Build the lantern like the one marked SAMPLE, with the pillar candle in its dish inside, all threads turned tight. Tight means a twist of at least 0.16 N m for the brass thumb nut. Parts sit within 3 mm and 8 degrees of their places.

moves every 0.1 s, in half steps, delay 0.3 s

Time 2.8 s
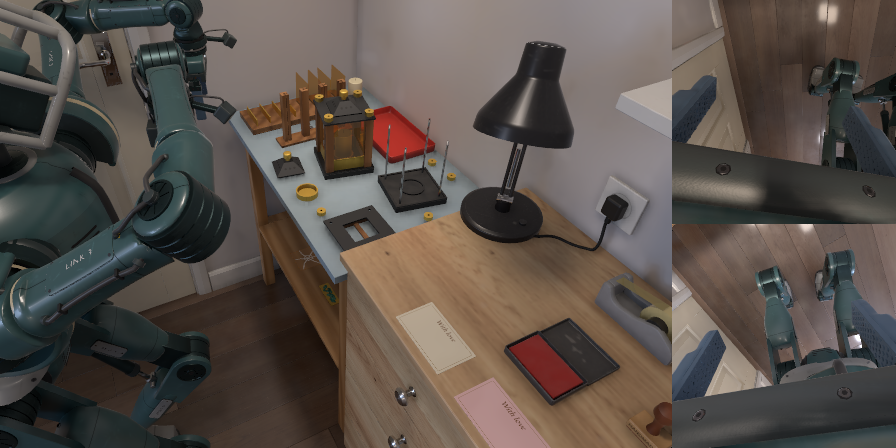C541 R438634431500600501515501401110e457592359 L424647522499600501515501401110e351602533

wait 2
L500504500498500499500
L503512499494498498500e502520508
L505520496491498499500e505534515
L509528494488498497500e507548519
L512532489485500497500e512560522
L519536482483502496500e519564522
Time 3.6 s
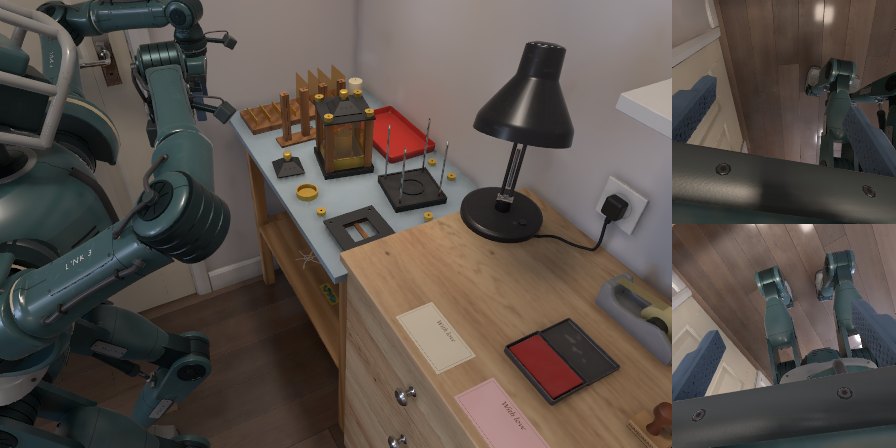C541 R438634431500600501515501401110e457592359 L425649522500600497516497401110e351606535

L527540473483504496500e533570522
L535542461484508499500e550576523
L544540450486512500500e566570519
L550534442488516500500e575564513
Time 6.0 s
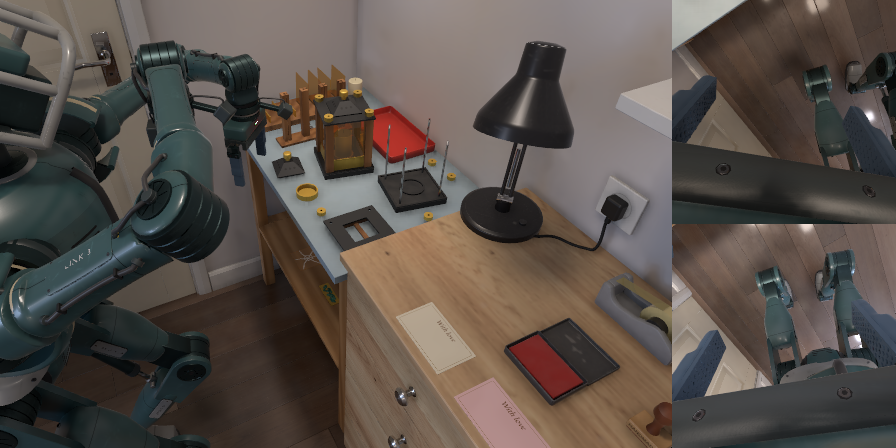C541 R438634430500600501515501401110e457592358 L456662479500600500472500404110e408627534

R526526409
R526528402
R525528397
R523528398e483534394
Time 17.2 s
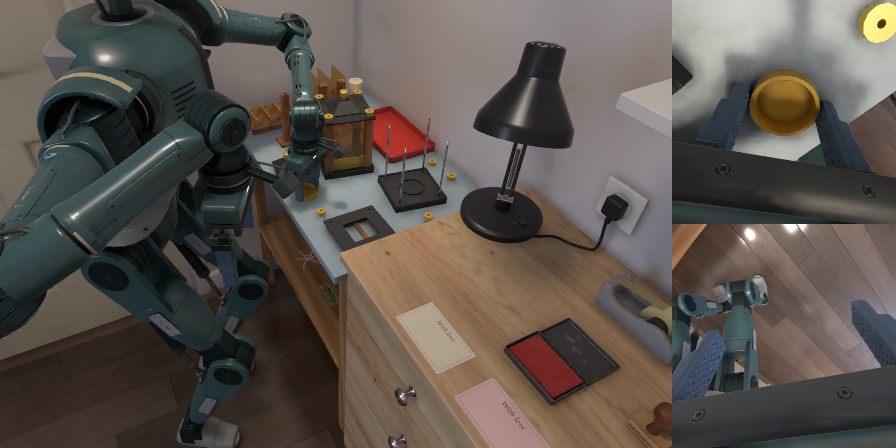C541 R465631384500600500493500400110e409600340 L485701508500600500444500417055e475627580

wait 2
L500486500
L503468499
L510440499498498499500
L521418501500496500500
L529402503500494500500
L538400501500492500500
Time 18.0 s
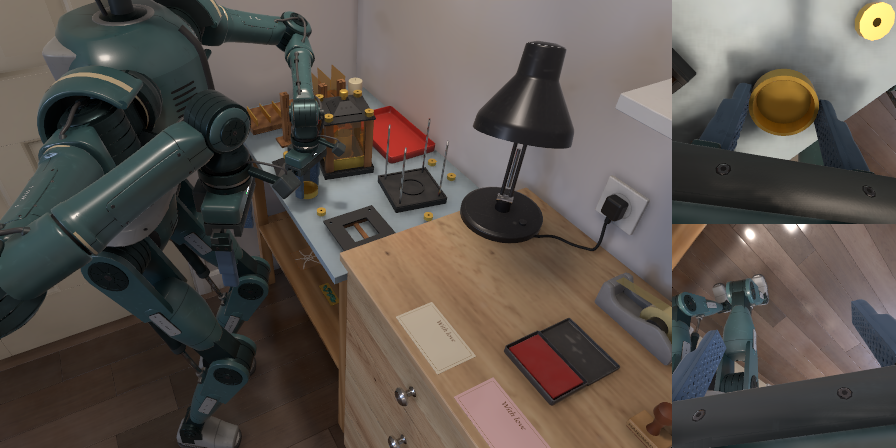C541 R465631384500600500493500400110e409600340 L485696508500600500445500417055e475624581

L555410500500486500500
L575424502500482500500
L589436503499480502500e520464484
L593440504500480500500e522464481
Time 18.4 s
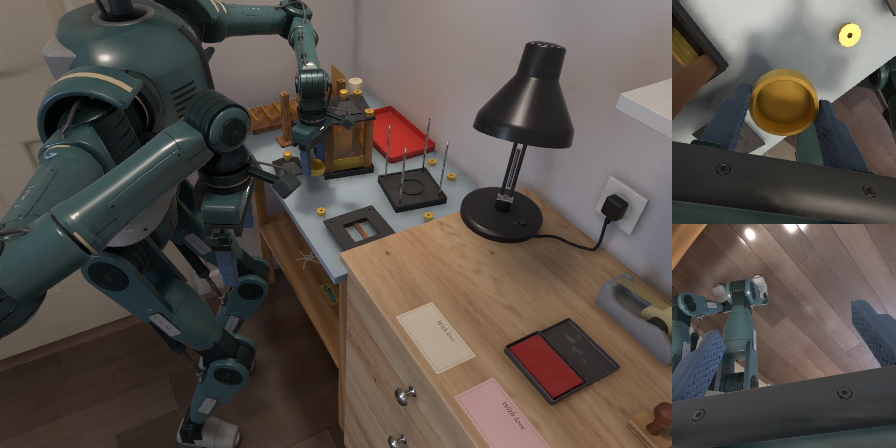C541 R465631384500600500493500400110e409600340 L492677508500600500449500414055e477616582

L593442504500480500500
L594444502500480500500
L596448503500478500500
L599456502501478498500
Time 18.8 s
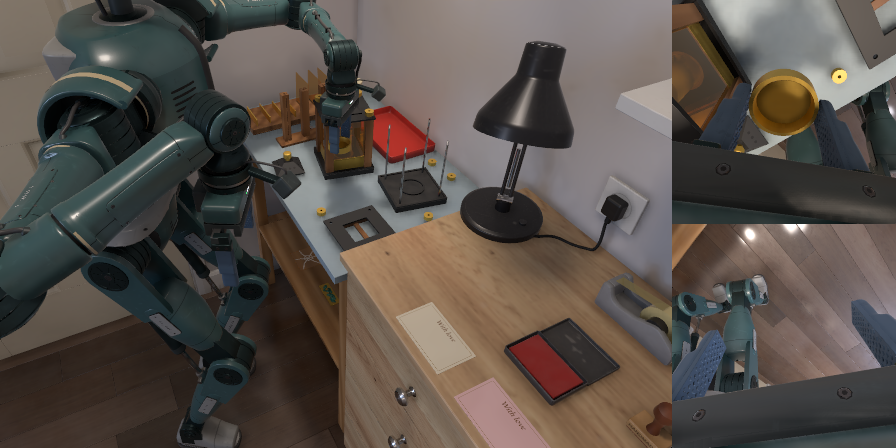C541 R465631384500600500493500400110e409600340 L510663509500600500462500407055e482609578

L599478502501478498500
L592508502500478500500
L580546502500482500500
L565578502501486498500e516524460
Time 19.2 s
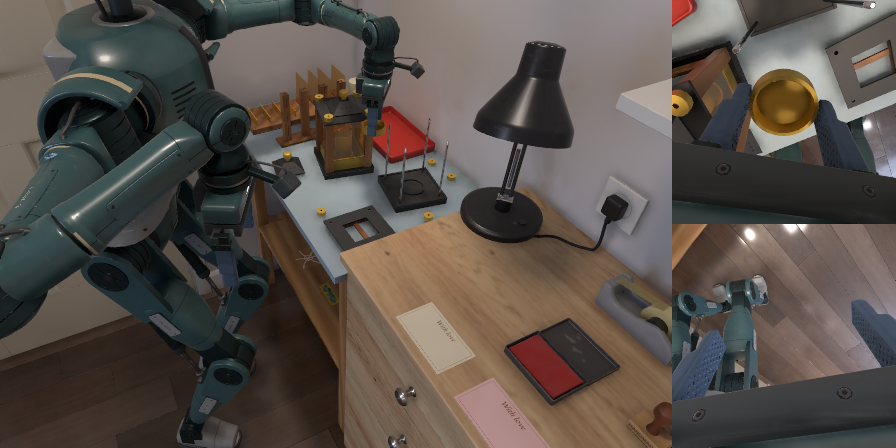C541 R465631384500600500493500400110e410600340 L530653510500600500477500403055e488605569

L552598501501488498500
L542604501499488497500
L526604500
L511598502
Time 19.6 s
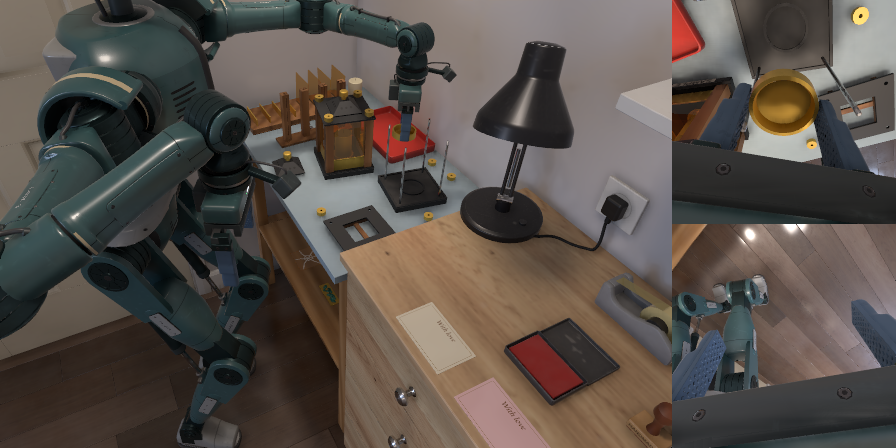C541 R465631384500600500493500400110e409600340 L545661510499600500488500401055e491608562

L502576501501500498500
L500548500
L500522500
L500506500500500500500
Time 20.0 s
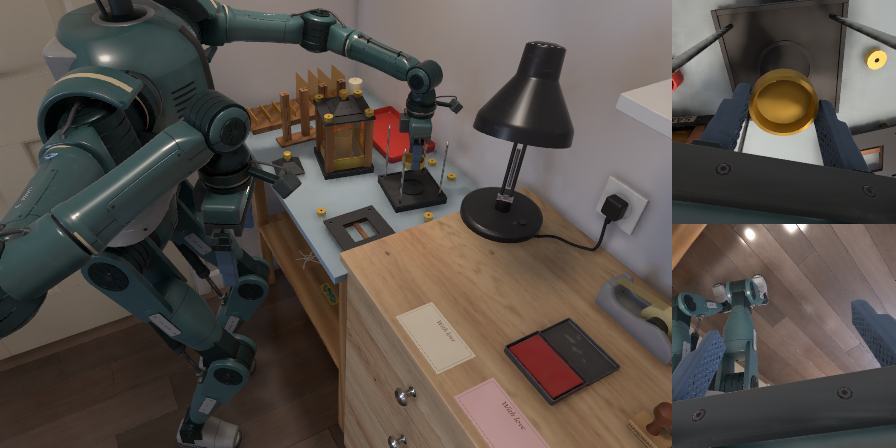C541 R465631384500600500493500400110e409600340 L551683511500600500493500400055e491619556

hold
hold
L499510497
L499522497
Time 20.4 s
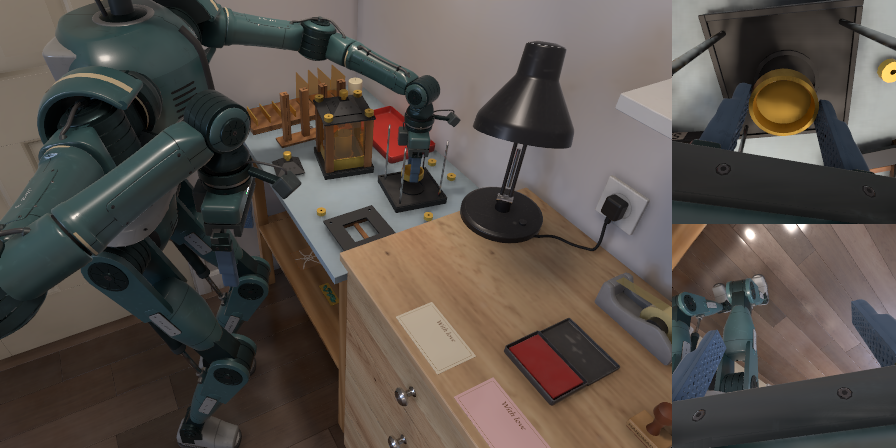C541 R465631384500600500493500400110e409600340 L551688511500600500494500400055e491620555

L501532496
L502534497
L502530497
L500522500
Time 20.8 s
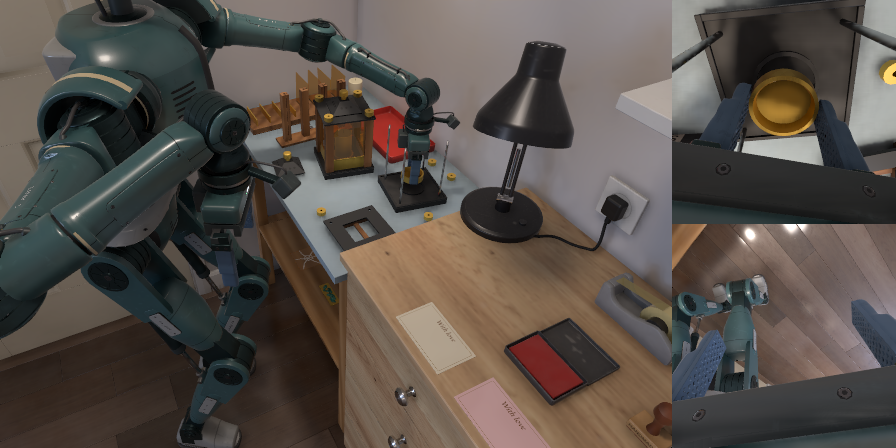C541 R465631384500600500493500400110e409600340 L551691510500600500494500400055e491622553

L500510500
hold
hold
L500502500499500502511
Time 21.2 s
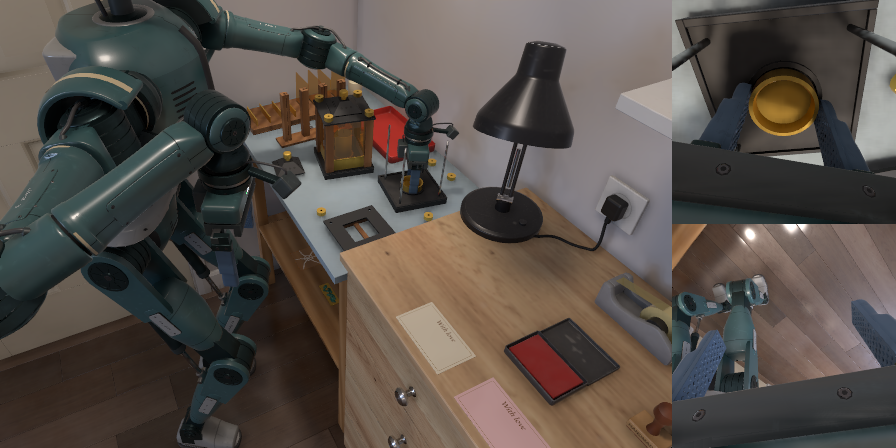C541 R465631384500600500493500400110e409600340 L551696510500600500494500400055e491625552

Le505494496
L500502500500500500500
hold
hold
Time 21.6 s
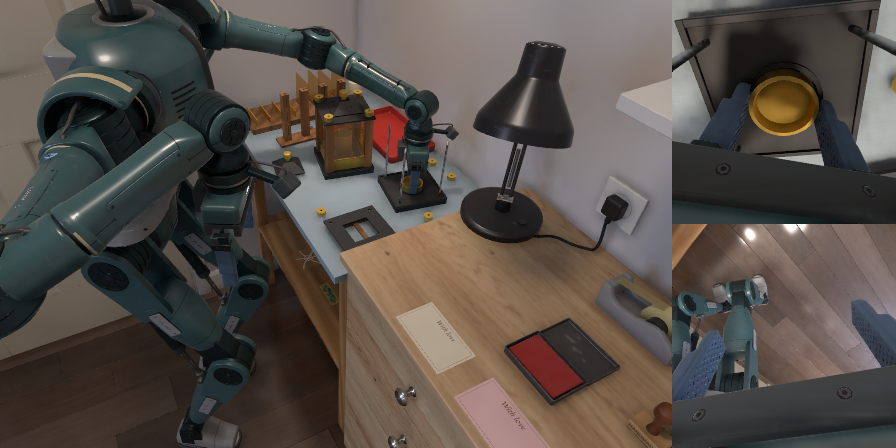C541 R465631384500600500493500400110e409600340 L551696510500600500494500400059e491625551

hold
L500486500
L500466500
L501434498
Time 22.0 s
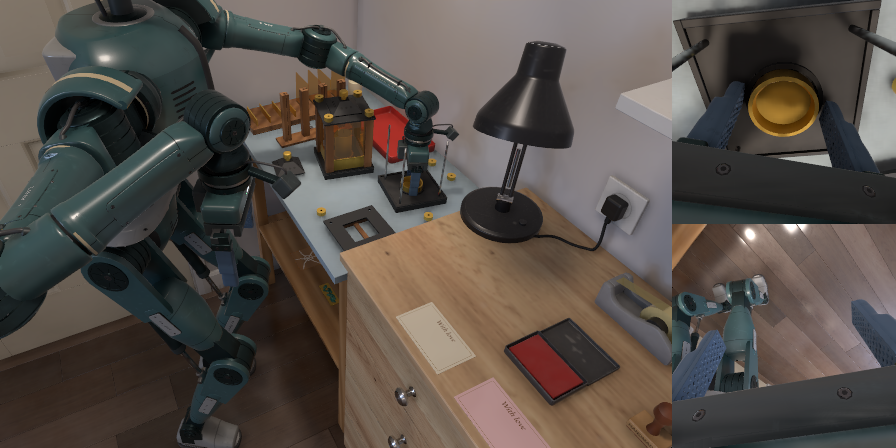C541 R465631384500600500493500400110e409600340 L551697510500600500494500400066e491624551

L501412503
L500402512
L493412529500496500493
L484440557500492500500e483468558
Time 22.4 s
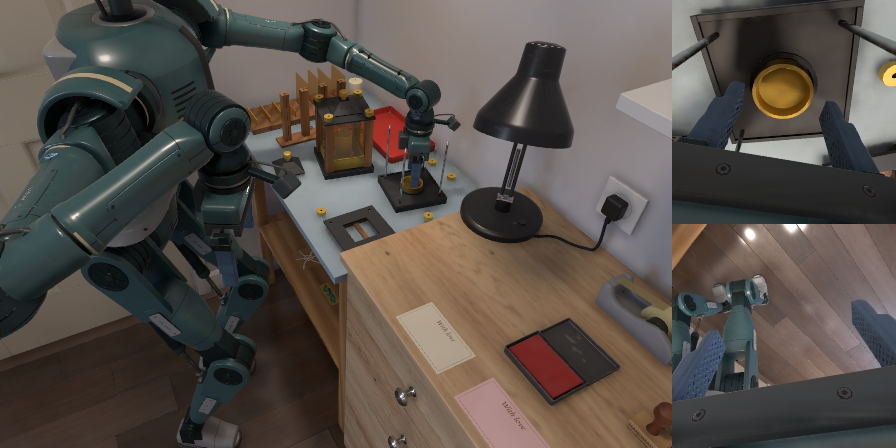C541 R465631384500600500493500400110e409600340 L551685510500600500494500400066e492619555

L476472587502490501500e470478576
L473496604501488503500
L471504610499486502500
L471506610500486500500
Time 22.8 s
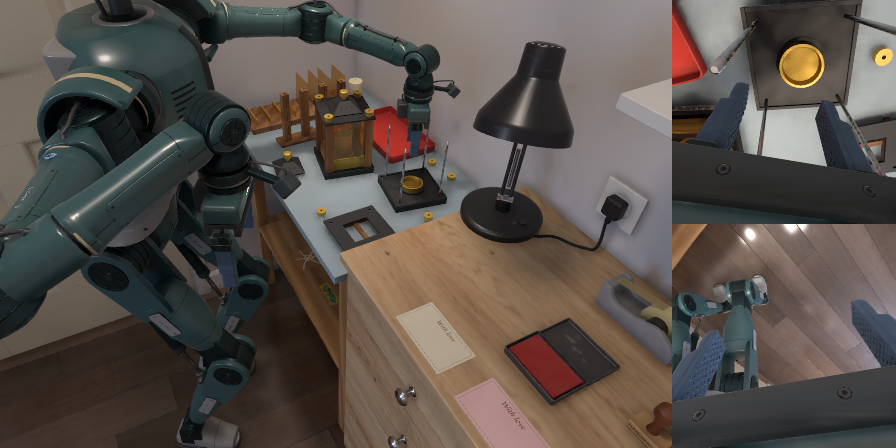C541 R465631384500600500493500400110e409600340 L549672518500600500498500400059e490613562

L470508612500486500500
L473508611500486500500
L473508611500486500500e446488558
L471508610502486501500
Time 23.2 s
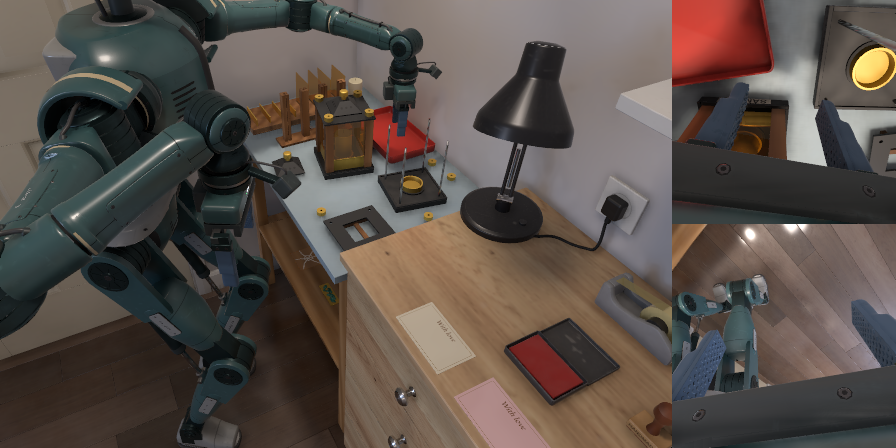C541 R465631384500600500493500400110e409600340 L542673544500600500509500400059e478612582

L471506610500486500500
L470508612500486500500
L470506612501486498500
L471506610503486499500
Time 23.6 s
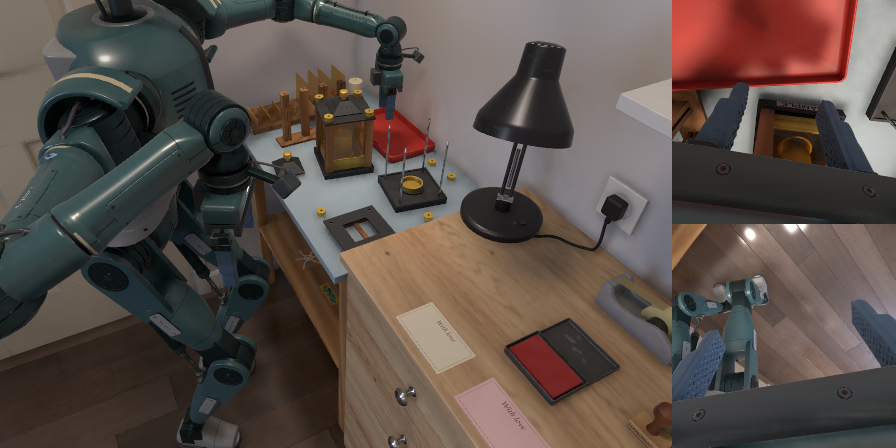C541 R465631384500600500493500400110e409600340 L535674567500600500519500402059e466610593

L471508610502486501500
L471508610500486500500
L471508610500486500500
L470506612500486500500
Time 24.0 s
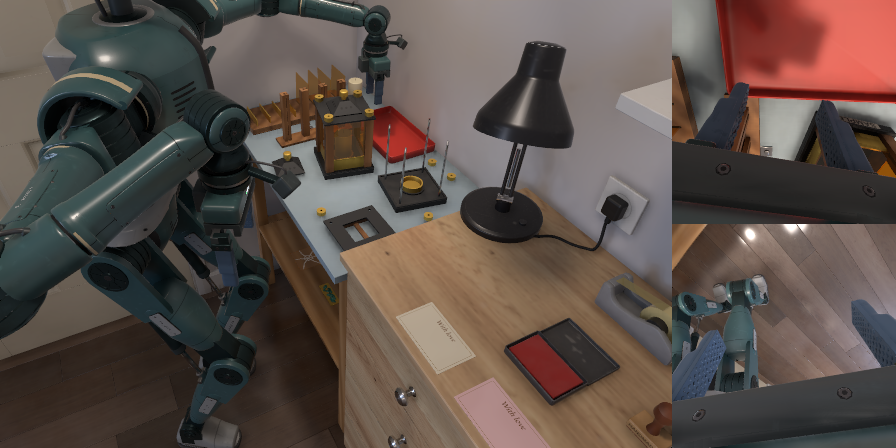C541 R465631384500600500493500400110e409600340 L529676590500600500529500404059e455610600

L471508610500486500500
L472508606501486498500e486492507
L475506596503488499500
L481504573503492499500
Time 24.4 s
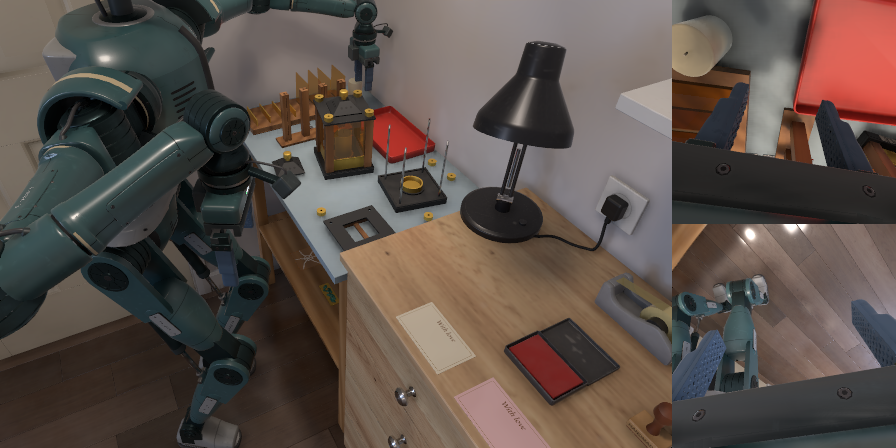C541 R465631384500600500493500400110e409600340 L522677613500600499538500408059e449609603

L487504546500494500500
L495502523
hold
hold
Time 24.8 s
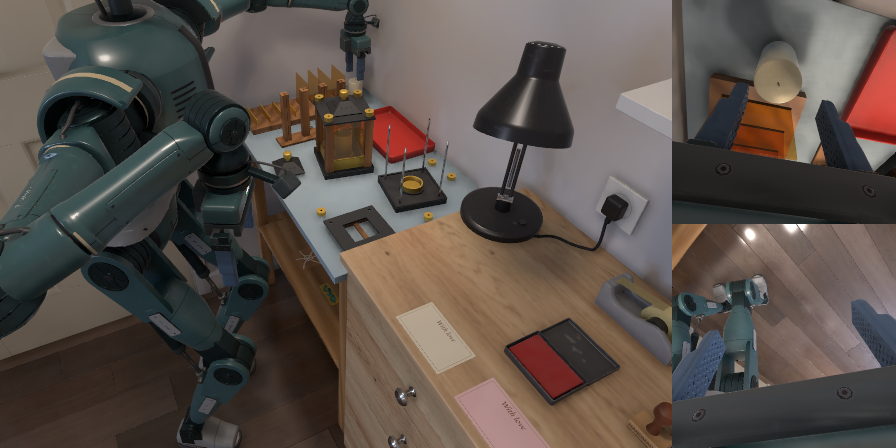C541 R465631384500600500493500400110e409600340 L518678629500600500544500410059e449609603

hold
hold
L504508498
L507518497
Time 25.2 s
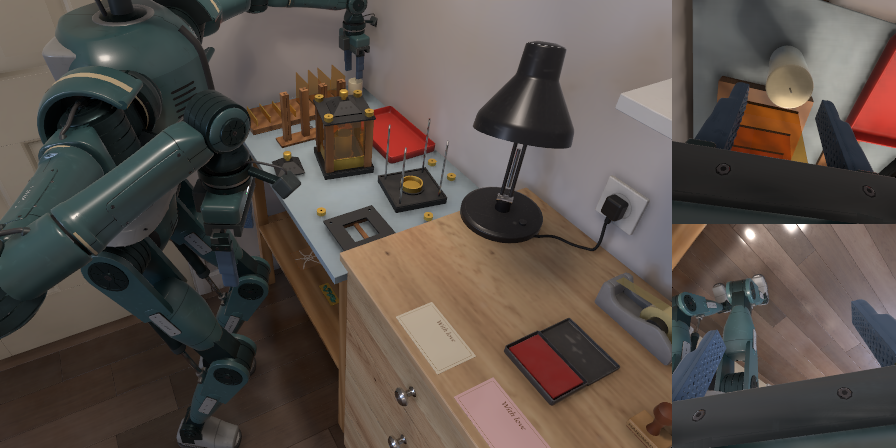C541 R465631384500600500493500400110e409600340 L518678630500600500545500411059e449609603

L508528498
L506532499
L503534499
L501532498
L500530500
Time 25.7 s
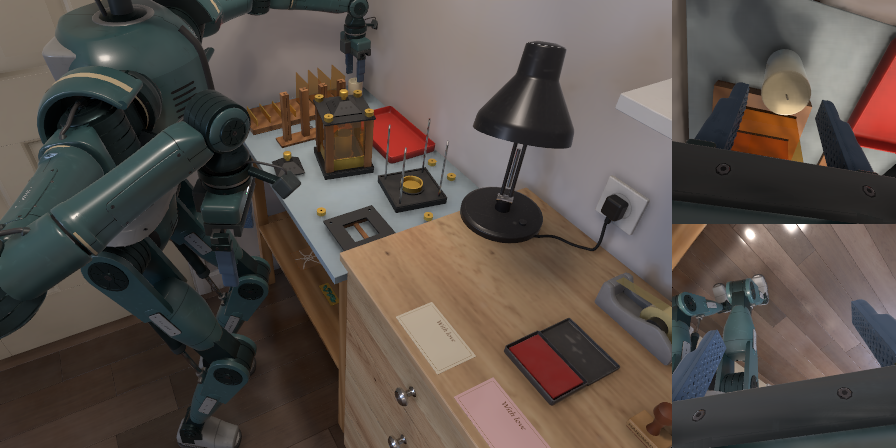C541 R465631384500600500493500400110e409600340 L519682629500600500545500411059e451611602

L499524502
L500514500
hold
hold
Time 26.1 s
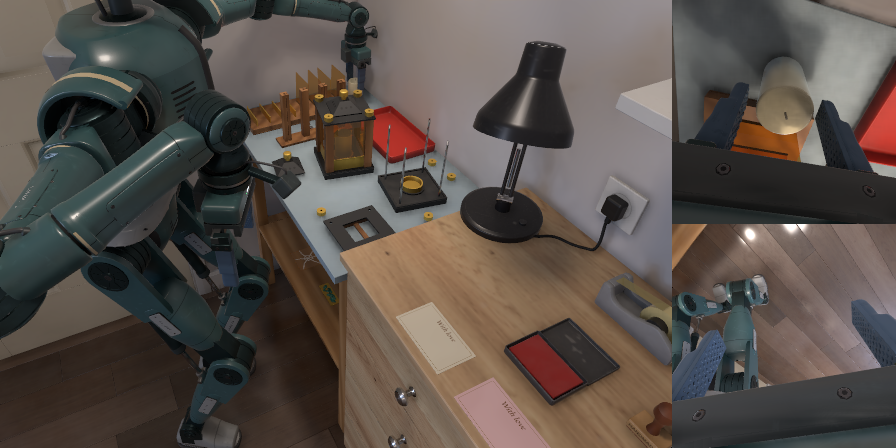C541 R465631384500600500493500400110e409600340 L519689629500600500545500410059e453613601

L500498500502500501479
hold
L500500500500500500500
hold
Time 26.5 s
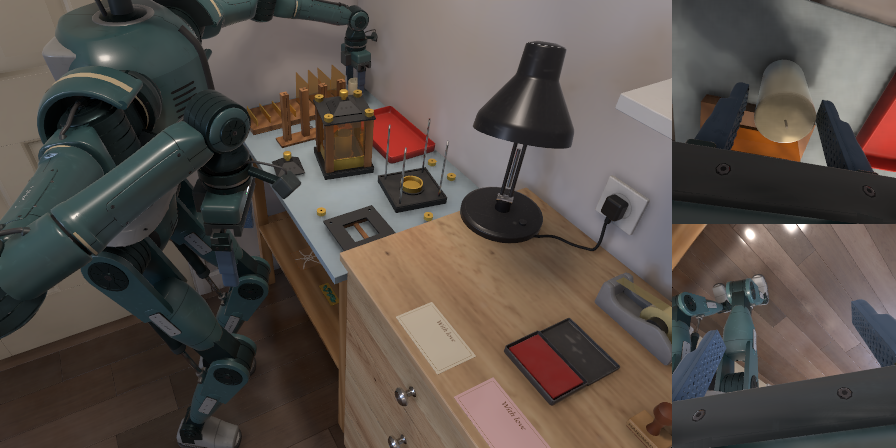C541 R465631384500600500493500400110e409600340 L519690629500600500545500410058e453613601

hold
L500500500500500500493
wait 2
L500488500500500500504
L501474498
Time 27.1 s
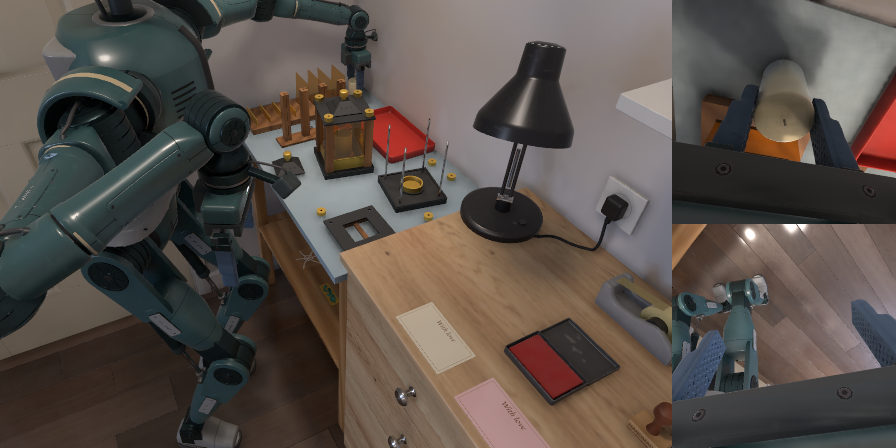C541 R465631384500600500493500400110e409600340 L519690629500600501545501410044e453613601

L505452484
L511438464500502500500
L518428447500504500500
L523426436
L523424432499504502500
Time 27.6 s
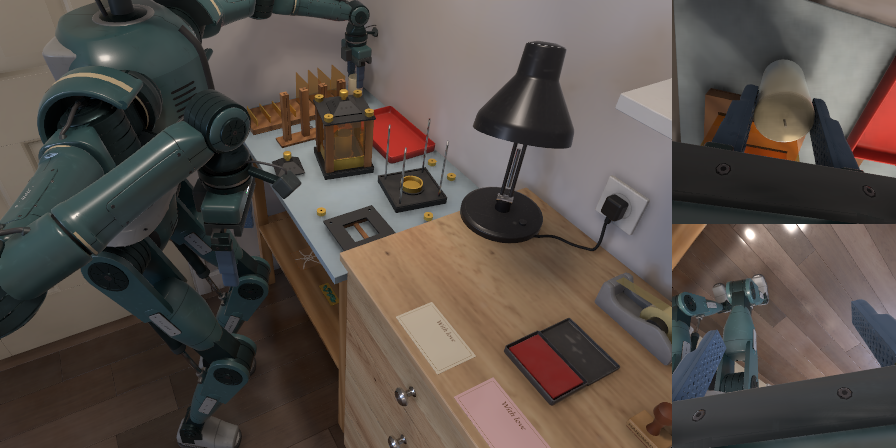C541 R465631384500600500493500400110e409600340 L520683627500600501545501410044e451610602

L523424429499506502500
L524424427e518478495
L524426430500504500500
L524424430498506499500
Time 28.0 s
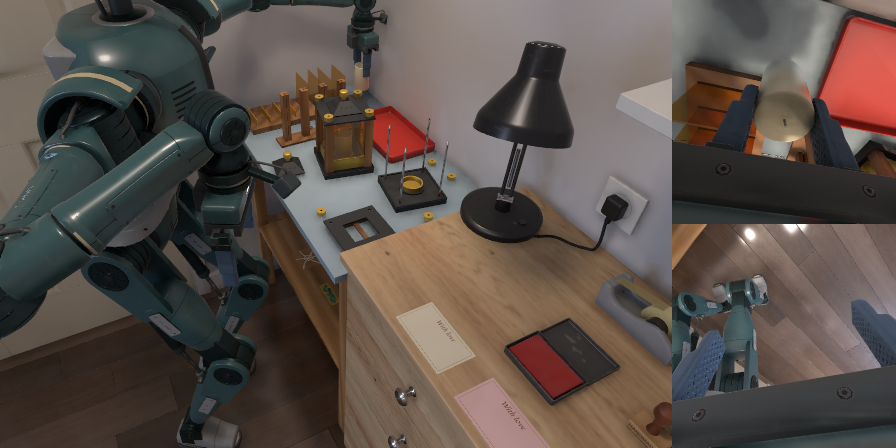C541 R465631384500600500493500400110e409600340 L525668614500600501542501409044e451607602

L523426429
L522430433500504500500
L519438441500504500500
L515452455499504502500
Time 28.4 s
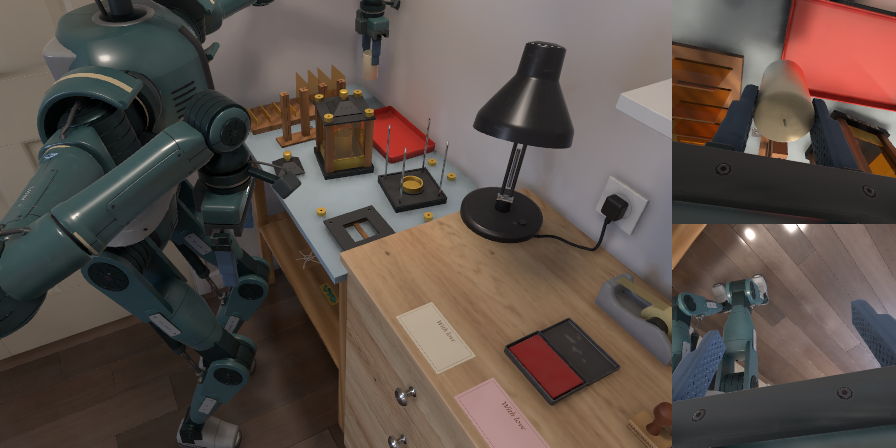C541 R465631384500600500493500400110e409600340 L530652599500600500539500408044e456603600

L509470472
hold
L502496497
hold
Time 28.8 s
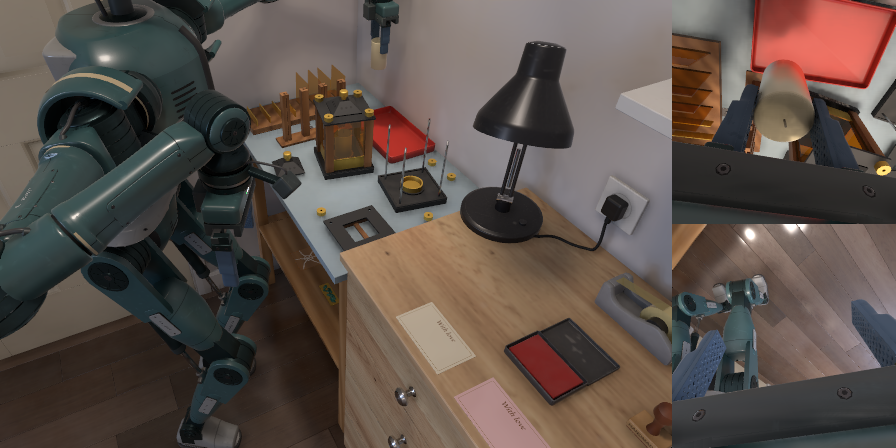C541 R465631384500600500493500400110e409600340 L534640588500600501537501407044e461600597

hold
hold
B501497501
B502493503
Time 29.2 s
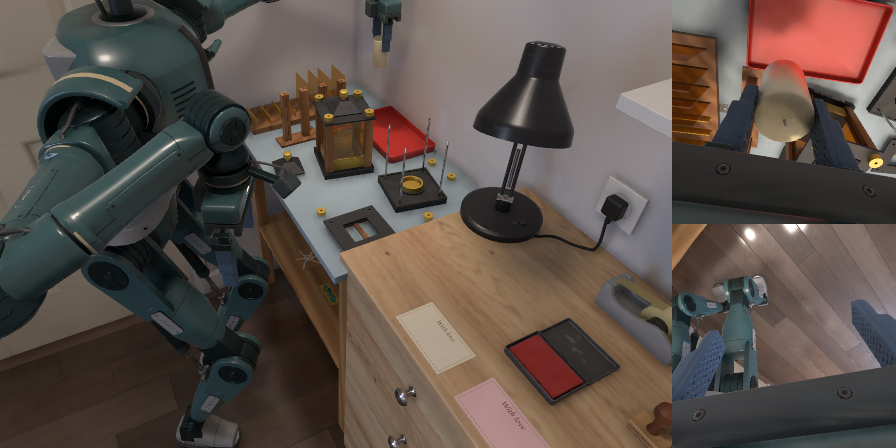C541 R465631384500600500493500400110e409600340 L534639587499600500537501407044e461600597

B503488505
B504483507
B506478509
B507474511
B508471512
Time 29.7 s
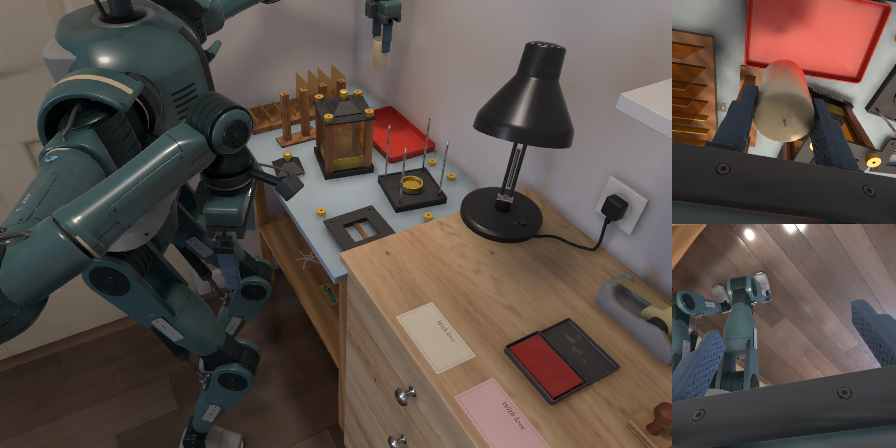C541 R467631381500600500494500400110e412600335 L534639585499600500538500407044e461600593

B509468513
B510465514
B510463515
B510462516
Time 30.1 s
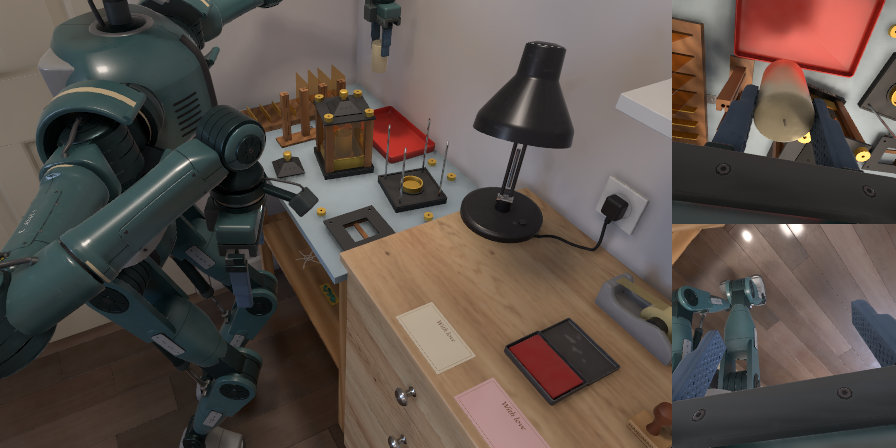C541 R472631372500600500497500400110e419600324 L532639578499600500540500409044e459600583

B510462516
B511462516
B511462515
B510464515
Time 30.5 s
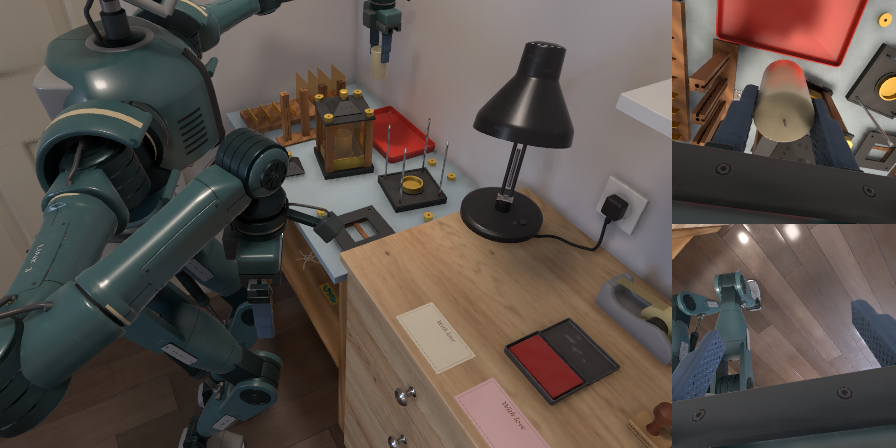C541 R480631359500600500502500400110e430600309 L531639568499600500544500410044e458600570

B509466514
B508469513
L499500502 B508472511
B507476510
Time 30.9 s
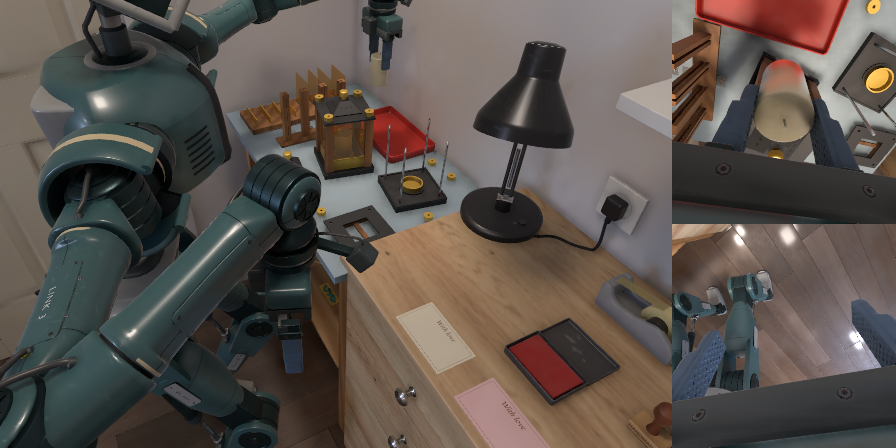C541 R489631347500600500506500400110e440600294 L530639558499600500548501413044e457600557

B505481508
B504486506
B503490504
hold
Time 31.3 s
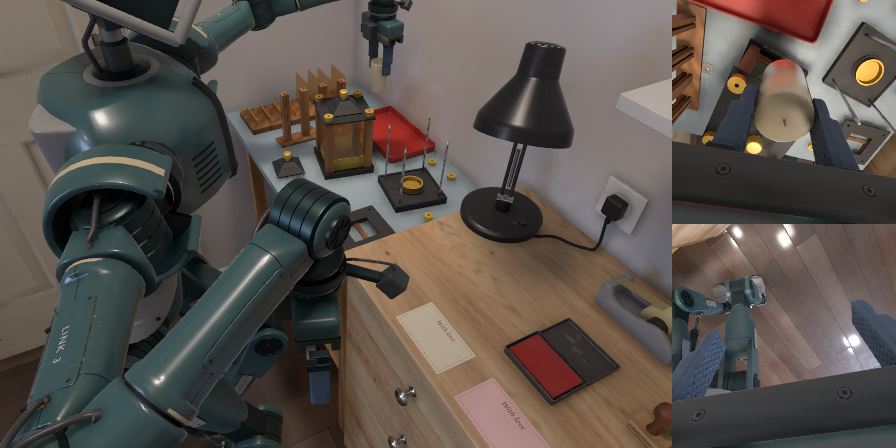C541 R495631338500600500510500400110e448600285 L530639550499600500551501414044e457600548

hold
hold
hold
hold
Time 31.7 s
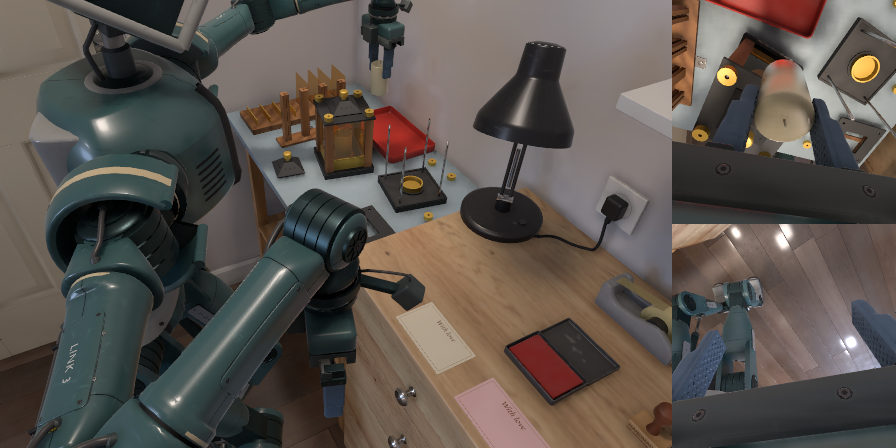C541 R498631335500600500511500401110e450600283 L530639548499600500552501415044e457600545

L505504489
L513510477500502500500
L523524458
L531536441500504500500
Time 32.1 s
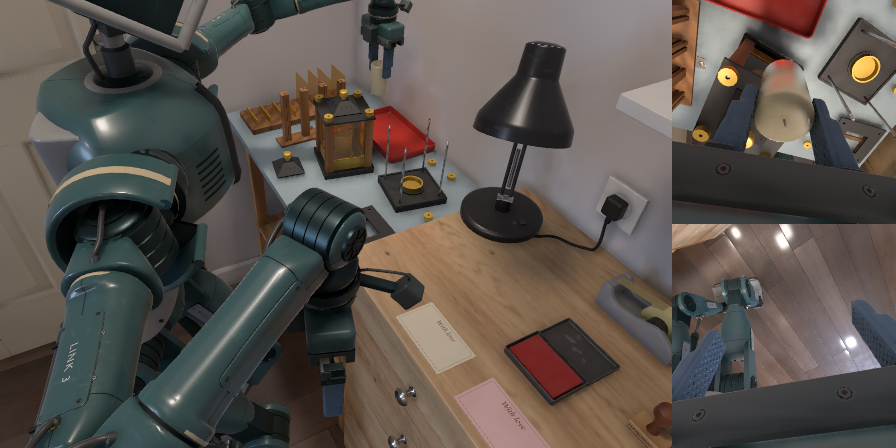C541 R497631336500600500511500401110e450600283 L530639548499600500552501415044e457600545

L537552433500504500500
L538562431500504500500
L536570430500504500500
L536570430500504500500
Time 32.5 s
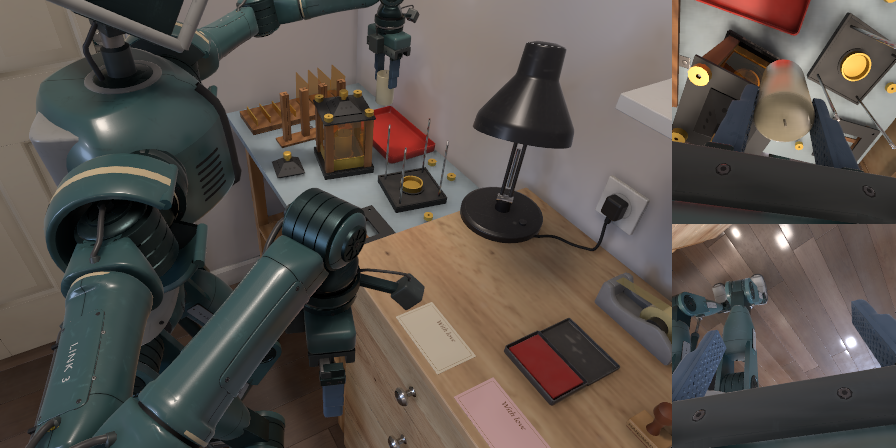C541 R497631336500600500511500401110e450600283 L535645539499600500550501413044e462603543

L537570433498504499500
L537570433498504499500e542522468
L533566438500504500500
L530558443501504498500
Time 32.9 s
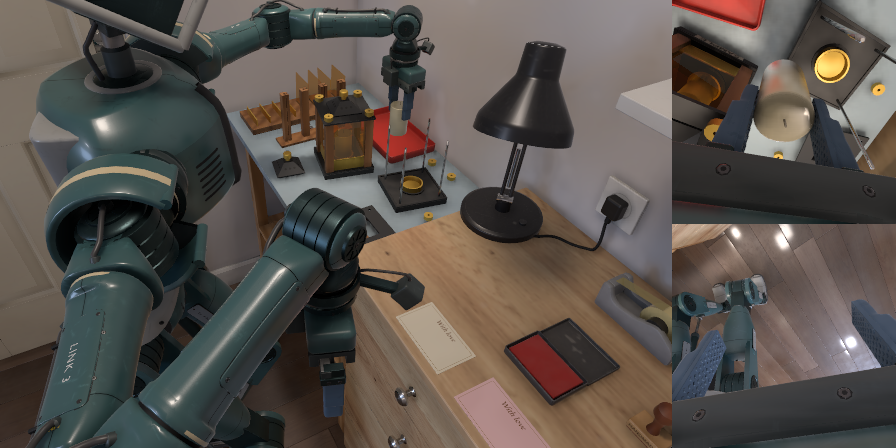C541 R497631336500600500511500401110e450600283 L543660524499600501547501412044e471609537

L522544459
L514526475
L507510490
L502502497
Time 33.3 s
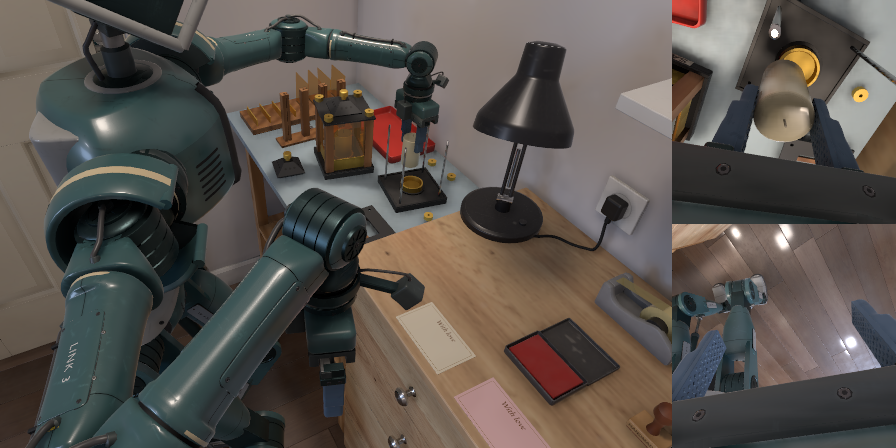C541 R497631336500600500511500401110e450600283 L550673512500600501545501411044e478613531

hold
hold
L498502499
L497506501
L497510501
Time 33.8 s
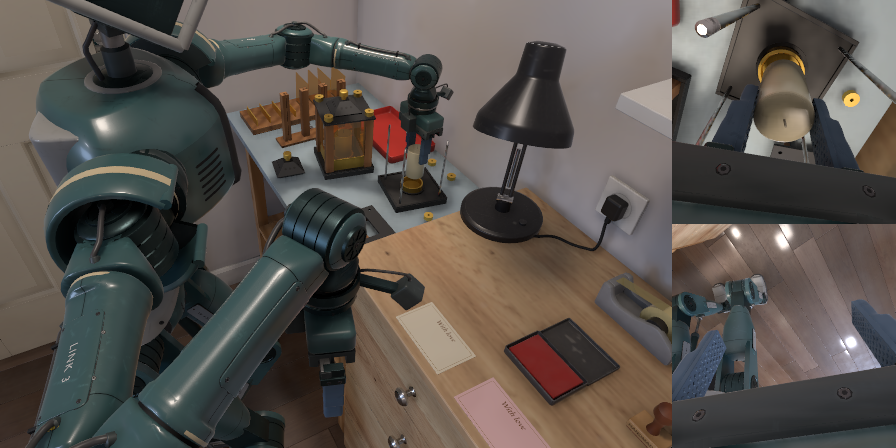C541 R497631336500600500511500401110e450600283 L551676510500600501545500411044e479614530

L497510501
L497510501499500502500
L497512501
L497512501
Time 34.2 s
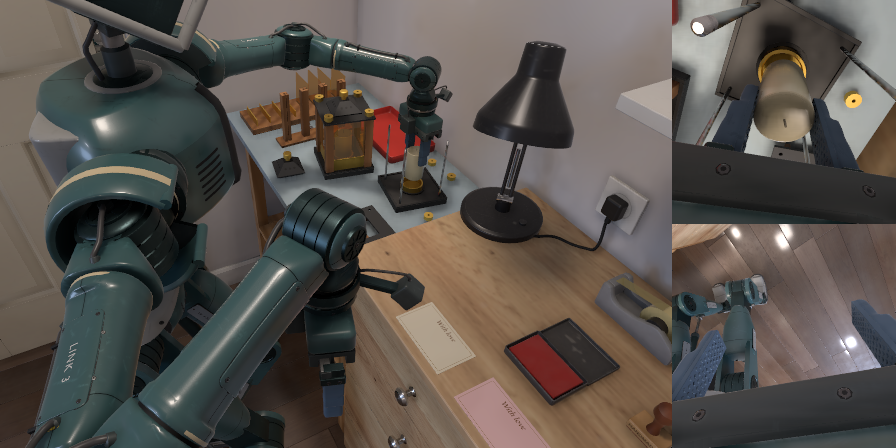C541 R497631336500600500511500401110e450600283 L551677510500600501545501411044e479615530

L497510501
L497508501
L498508499
L500508500
